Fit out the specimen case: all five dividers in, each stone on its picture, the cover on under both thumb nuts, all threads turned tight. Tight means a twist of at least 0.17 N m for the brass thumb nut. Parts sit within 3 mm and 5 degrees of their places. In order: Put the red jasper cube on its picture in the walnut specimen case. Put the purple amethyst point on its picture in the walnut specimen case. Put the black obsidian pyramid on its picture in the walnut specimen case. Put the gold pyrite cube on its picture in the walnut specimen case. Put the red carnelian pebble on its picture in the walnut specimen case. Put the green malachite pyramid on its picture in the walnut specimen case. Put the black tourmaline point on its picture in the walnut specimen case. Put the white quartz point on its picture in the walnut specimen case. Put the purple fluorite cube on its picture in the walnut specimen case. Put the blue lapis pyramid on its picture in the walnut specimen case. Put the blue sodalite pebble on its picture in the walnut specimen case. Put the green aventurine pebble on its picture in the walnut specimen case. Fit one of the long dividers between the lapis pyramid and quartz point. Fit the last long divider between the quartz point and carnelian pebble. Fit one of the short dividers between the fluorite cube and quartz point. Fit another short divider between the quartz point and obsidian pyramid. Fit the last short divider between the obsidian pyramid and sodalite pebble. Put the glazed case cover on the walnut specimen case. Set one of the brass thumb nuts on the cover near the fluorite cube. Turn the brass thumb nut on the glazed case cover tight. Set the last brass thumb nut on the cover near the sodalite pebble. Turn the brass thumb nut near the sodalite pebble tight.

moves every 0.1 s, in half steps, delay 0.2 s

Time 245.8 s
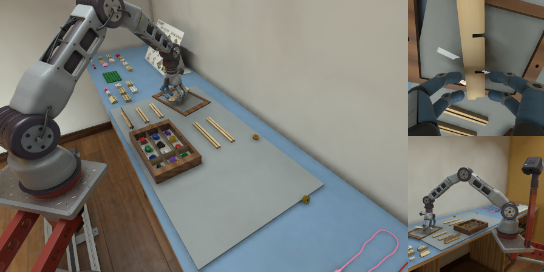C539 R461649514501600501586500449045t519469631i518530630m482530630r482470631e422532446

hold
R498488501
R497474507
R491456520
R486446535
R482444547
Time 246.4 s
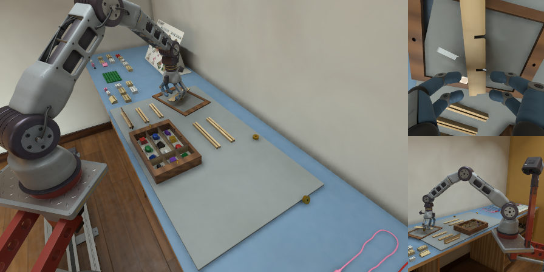C539 R460642516501600501586500449045t519469631i518531630m482530630r482470631e421530446

R480452550
R483464541
R489476528
R494490513
R498498504
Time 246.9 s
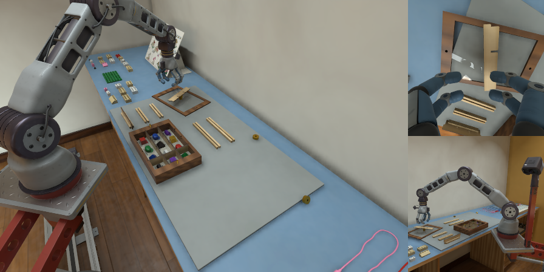C539 R456632526501600501586500449045t519469631i518531630m482530630r482470631e417531449

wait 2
Ri500500501
Rt500495505i500505506m500505506r500495506
Rt500483513i500518514m500519514r500481514
Rt500467516i500533516m500534516r500466516
Rt500466511i500536510m500536510r500464510
Rt500476503
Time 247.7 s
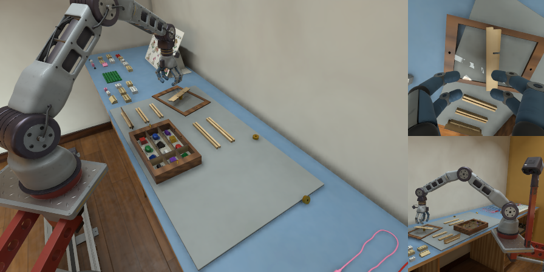C539 R455632527501600501586500449081t519452644i518549644m482549644r482451644e417531449

Rt500488498i500512499m500511499r500489499
Rt500495498
hold
Rt500505500i500498500m500498500r500501500
R501504502496500498500t500509500i500495500m500494500r500505500
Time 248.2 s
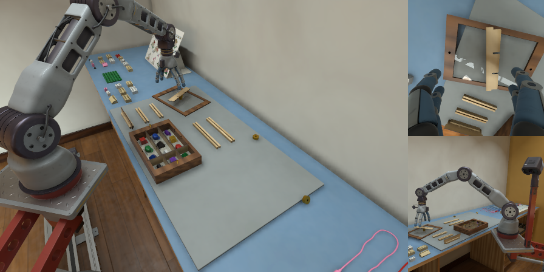C539 R455632527501600501586500449126t519427646i518574647m482573646r482427647e417531449

R501508502494498494500t500512500i500492500m500491500r500508500
R502510503492498491500t500510500i500490500m500490500r500510500
R502510503488500489500t500508500i500489500m500490500r500510500
R502510503487500487500t500505500i500489500m500490500r500511500
R502508503489500486500t500504500i500489500m500489500r500511500
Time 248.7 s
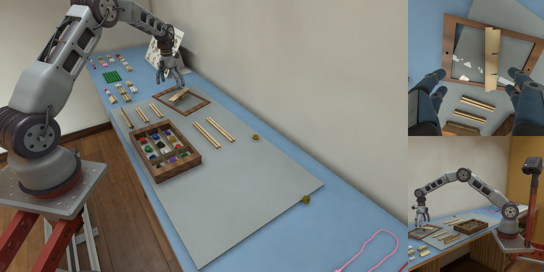C539 R456634527507600495586492450104t519441646i518562647m482561647r482438647e416534452

R501508502489500486500t500504500i500489500m500489500r500511500
R499508503489498486500t500506500i500489500m500489500r500511500
R501506502489498486500t500507500i500489500m500488500r500511500
R502508503489500486500t500508500i500489500m500488500r500511500
R499508503489500486500t500508500i500488500m500488500r500511500
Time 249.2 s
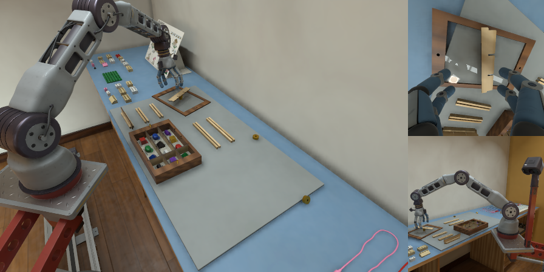C539 R457636528520597485584475452080t519449647i518545647m482545647r482454647e413539456

R499508503489500486500t500508500i500488500m500488500r500512500
R501508502489500483500t500508500i500488500m500488500r500512500
R501510502489498483500t500508500i500488500m500488500r500512500
R501506502489498483500t500510500i500488500m500488500r500512500
R501510502489500483500t500511500i500489500m500493500r500512500
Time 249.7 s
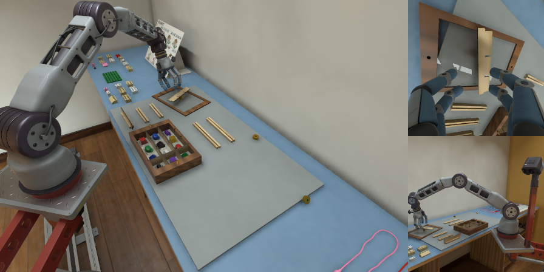C539 R457638528532592476580460455053t519461647i518530647m482529647r482470647e409544461

R499508503489498483500t500511500i500494500m500495500r500506500
R501508502489498483500t500511500i500495500m500496500r500505500
R501508502491498482500t500511500
R501508502491498482500t500506498i500489496m500489496r500512496
R501510502490500480500t500501500i500499500m500499500r500501500
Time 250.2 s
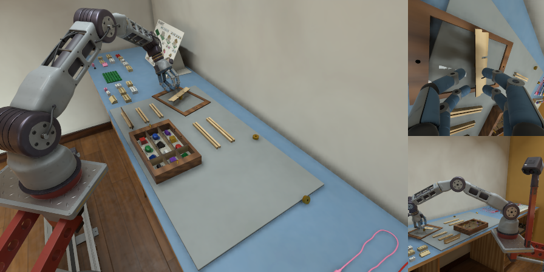C539 R458639528546583468573444460025t519477647i518518647m482519647r482482647e405550465

R501508502490500480500t500501500
R499510503491498482500t500506499i500495498m500494498r500505498
R501508502493498481500t500514495i500482492m500481492r500518492
R503510501492498479500t500500501i500503501m500502501r500497501
R503510501492496479500i500509503r500491503
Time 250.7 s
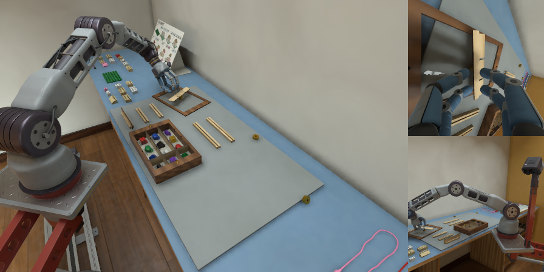C539 R459641529560571462563430466011t519485645i518512645m482512645r482488645e402558469

R503514501493496481500
R503516501495498484500m500505501
R506518501
R507520500498500497500
R508516497
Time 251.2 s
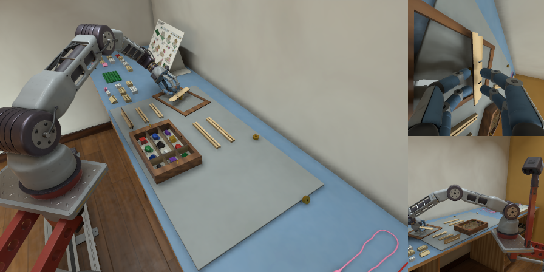C539 R460645529571558460551418472017t519483647i518517647m482516647r482483647e399565472

R506512499500500500500
R502504499
R500502500
hold
hold
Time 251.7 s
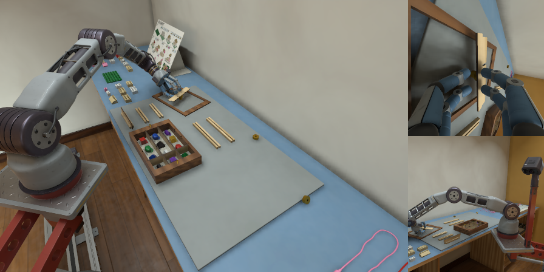C539 R461648529571557460550418472018t519483647i518517647m482517647r482483647e400567473

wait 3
R502502499
R505502497
R510502494
R515500493
R516500492
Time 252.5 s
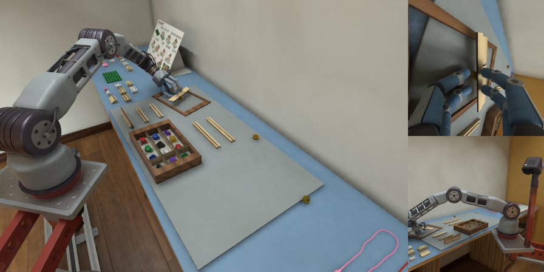C539 R462648528571557460550418472018t519483647i518517647m482517647r482483647e401566472

R515502490
R511502491
R507500496
hold
hold
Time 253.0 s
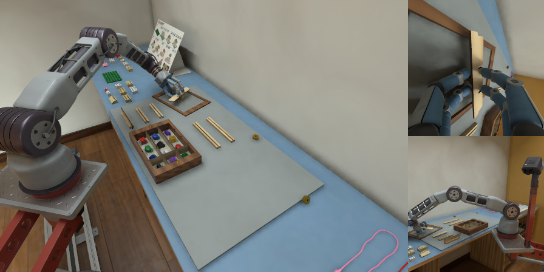C539 R466648526571557460550418472018t519483647i518517647m482517647r482484647e402565472

hold
Rt500504500i500497500m500497500r500503500
Rt500506500i500495500m500495500r500505500
Rt500506500
Rt500506500i500495500m500495500r500505500
Rt500506500i500495500m500495500r500505500
Rt500501500i500499500m500499500r500505500
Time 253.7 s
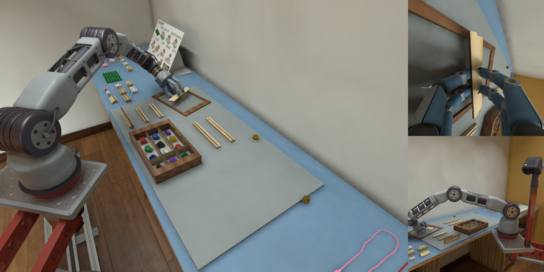C539 R466648526571557460550418472006t519490647i518513647m482512647r482489647e403565472

Rr500505500
Rt500503499i500496499m500497499r500502499
Rt500507498i500491497m500491497r500506497
Rt500507497i500490496r500506496
Rm500491497r500506497
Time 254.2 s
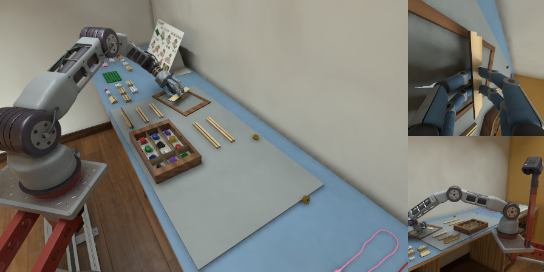C539 R466648526571557460550418472003t519493647i518512647m482512647r482492646e402565472

Rt500504498
hold
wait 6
R498500501
R498498501
R498496501
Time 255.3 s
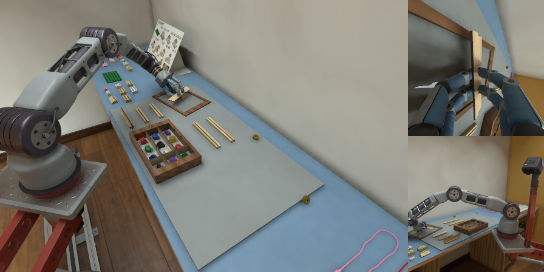C539 R466648526572557460550418472002t519493646i518512647m482511647r482493646e403565472

R500494500
R500492500
R500490500
R500488500
R500490500
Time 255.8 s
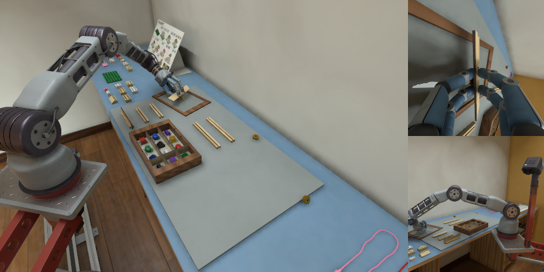C539 R466646526571557460550418472000t519494646i518510646m482510647r482493646e402564471

hold
Rm500493497r500504499
hold
hold
Rt500511495i500484492m500484492r500514493
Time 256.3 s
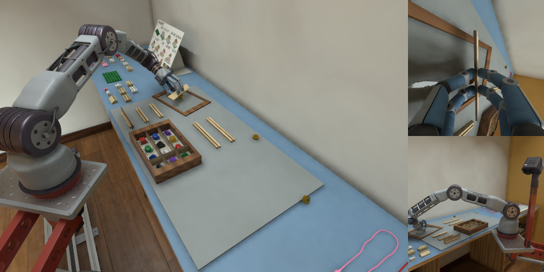C539 R466645526571557460550418472000t519494646i518510646m482509646r482493646e402563471

Rt500520489i500471483m500472483r500527484
Rt500526483i500462474m500463474r500536475
Ri500462474m500463474
hold
hold
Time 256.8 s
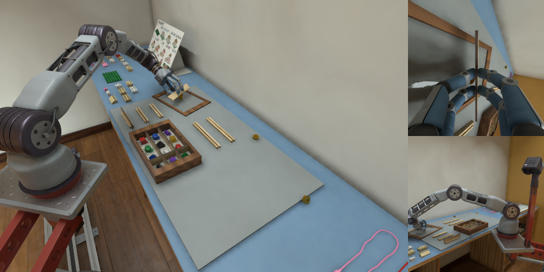C539 R466645526571557460550418472000t519495645i518509646m482508645r482494645e402563471

R503490493
R511480484501500502500
R525480468503506512500
R536488452507514522500
R538494448514516529500
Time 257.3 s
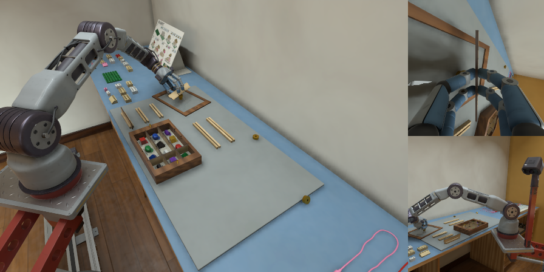C539 R468642522569560459553420471000t519496645i518509646m482508645r482494645e405558469

R534498453520516532500
R533502458522518531500
R531504459522518531500
R531504459524516530500
R531502459524516527500
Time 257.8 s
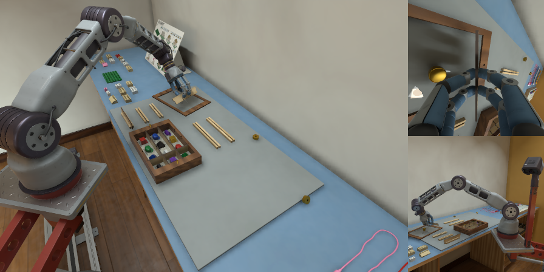C539 R478643509539584464567447448000t519496645i518509646m482508645r482494645e417545458

R530506458524518527500
R530506458525518525500
R530504458524516523500
R530506458525516522500
R532506457526516519500
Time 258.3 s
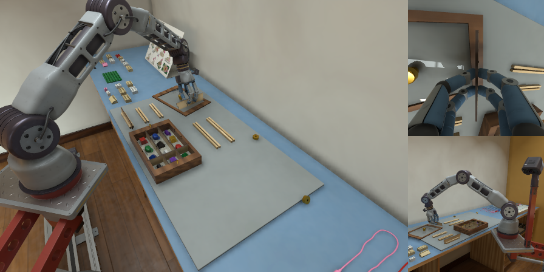C539 R485644498514597480566476429000t519496645i518509646m482508645r482494645e429536445

R531508455525516517500
R533510451523516514500
R535514450519512512500
R526516462511508507500
R517516478
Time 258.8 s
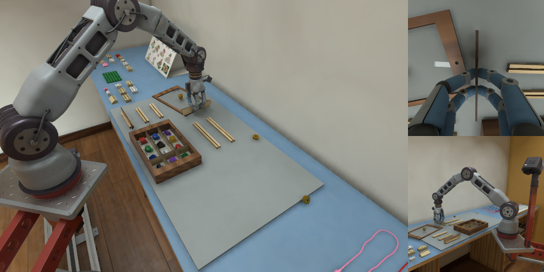C539 R494647486499600500557501418000t519496645i518509646m482508645r482494645e439531433

R505510490
hold
hold
hold
hold
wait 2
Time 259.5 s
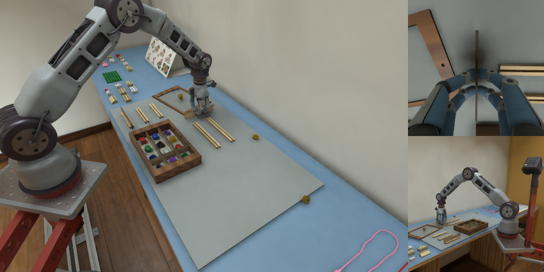C539 R495649484498600500557501418000t519496645i518509646m482508645r482494645e441531431

R500502500502500499500i500462473r500534477
R500506500
R500508500502500499500
R500508500502500499500
R500506500
hold
R499504498
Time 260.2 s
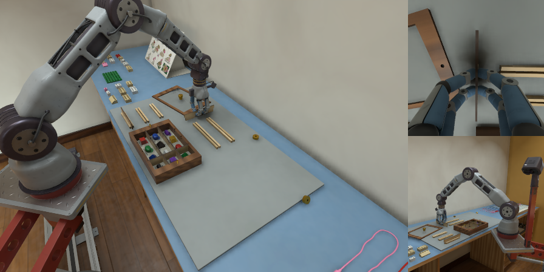C539 R495651484499600502557502418000t519496645i518509646m482508645r482494645e441531431

hold
R500504500
R500500500
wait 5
Rt500519489i500470481m500471482r500527484
Rt500507497i500489495m500489495r500510496
Rt500499500i500500501m500500501r500500501
Ri500501500m500501500r500499500
Rt500499499
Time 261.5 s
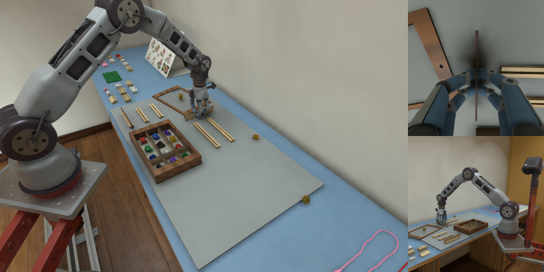C539 R495651484499600502557502418000t519494646i518510646m482509646r482493646e441531431

Ri500500499m500500499r500500499
Rt500498499i500502499m500502499r500498499
Rt500492501i500507500m500507500r500493500
Rt500490501i500508500m500509500r500490500
Rt500493501i500505501m500506501r500493501
Ri500501501m500502501
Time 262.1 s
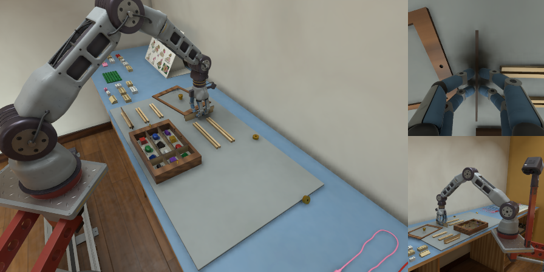C539 R495651484499600502557502418016t519485646i518517646m482517646r482485646e441531431

hold
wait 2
R510494505t500501500i500497499m500498499r500501500
R522486512499502498500t500504499i500492498m500493498r500507498
R526484515497504499500t499500500i500498499m500498499r500501500
R521486515497504499500t500499501i500501501m500501501
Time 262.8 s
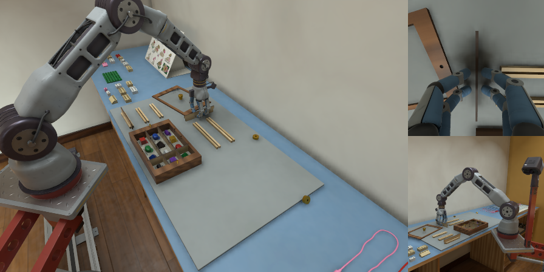C539 R497650485500600502556501417014t519485646i518515646m482515646r482484646e442532431

R514492508i500503501
hold
Ri500501500
hold
hold
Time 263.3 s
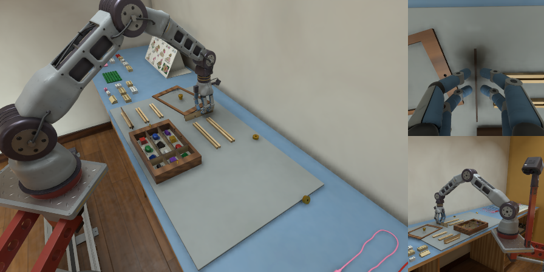C539 R500648487500600500555500416016t519484647i518516647m482516647r482484646e443534432

Rt500505500i500496500m500496500r500503501
R499500498t500506500i500495500m500494500r500504501
Rt500506500i500495500r500505500
R499500498t500506500i500495500m500494500r500506500
Rt500506500i500495500m500494500r500506500
Rt500505500i500495500m500494500r500506500
Rt500506498i500492497m500492497r500507497
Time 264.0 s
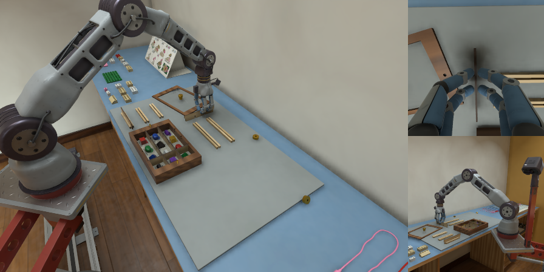C539 R500648487500600500555500416002t519492647i518510647m482509647r482491647e443534432

R500500500t500516491i500477487m500477487r500522487
R499488498t500525483i500465476m500465475r500535476
R497470495t500528481i500461472m500462472r500538472
R490448485t500527482i500462473r500537473
R484438470
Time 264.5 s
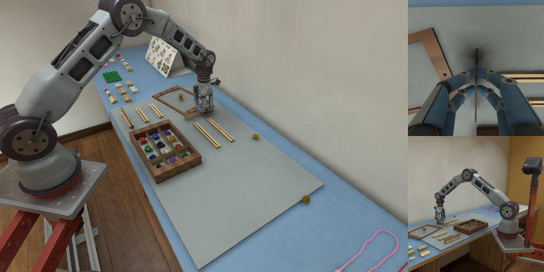C539 R500646486500600500555500416000t519495646i518508646m482506646r482493646e442532431

R473442449498500501500
R462460432
R452474417499500503500
R447486408
R448496405498500504500
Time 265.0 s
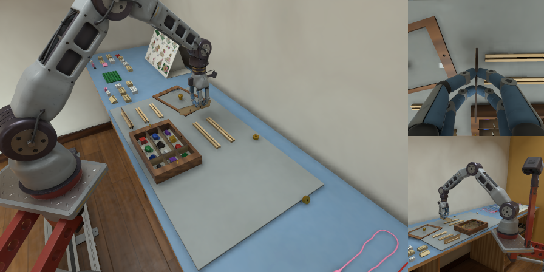C539 R493633474500600500555500416000t519495646i518508646m482506646r482493646e433516420

R448500405
R447500404
R445498405498502501500
R446500406
R449502407498500504500
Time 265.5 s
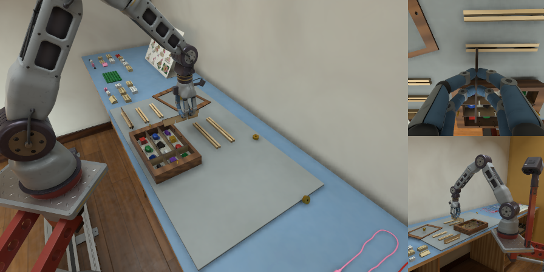C539 R479632448498600500555501416000t519495646i518508646m482506646r482493646e424503405

R453506414
R459510427
R471512450
R485514472
R494510487
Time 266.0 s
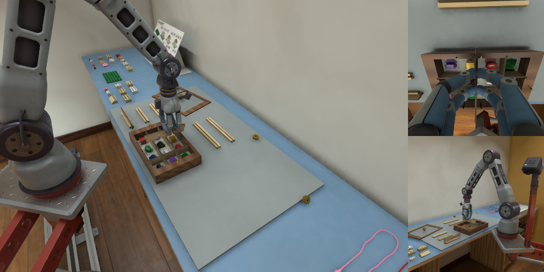C539 R466634424497600499554501416000t519495646i518508646m482506646r482493646e417497395

hold
hold
hold
hold
hold
hold
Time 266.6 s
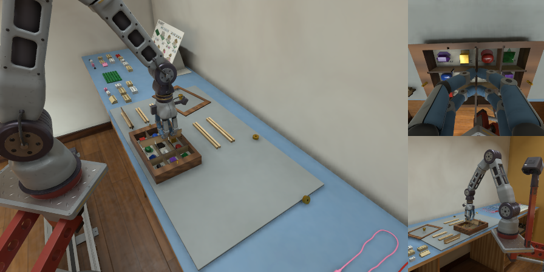C539 R465635423496600498554501416000t519495646i518508646m482506646r482493646e418497395

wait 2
R500502500503496501500
R500504500504492502500
R499504498503494501500
hold
Rt499526483i500462472r500536474
hold
